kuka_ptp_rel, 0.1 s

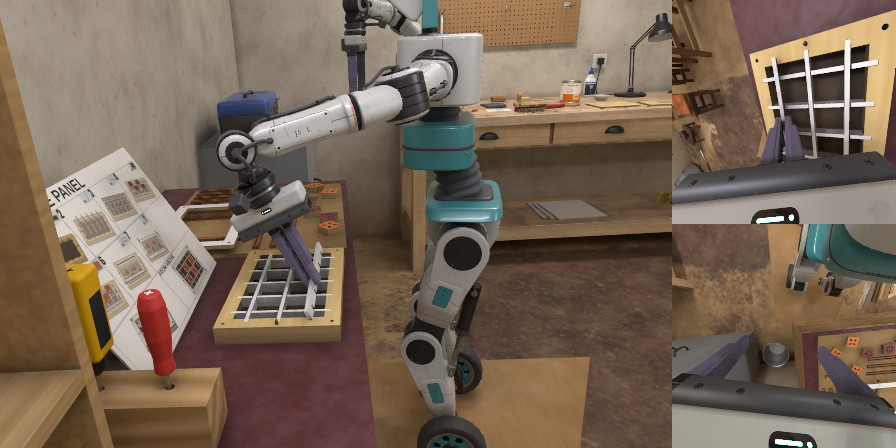R joints 135 54 -100 124 -54 98 -110, 310 -208 281, 0 0 -100, 0 100 0, 128. L joints 94 88 -108 61 92 -101 -107, 230 679 49, -39 -10 -91, 90 17 -41, 5. Torso joints 386. Base. Camera -19 1447 450, 23 -91 -35, -97 -23 -5

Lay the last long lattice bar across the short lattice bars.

L: PTP_REL {A1 -0.10, A2 -0.06, A3 -0.04, A4 -0.30, A5 0.05, A6 0.11, A7 -0.26}
L: GRIP(0.4)
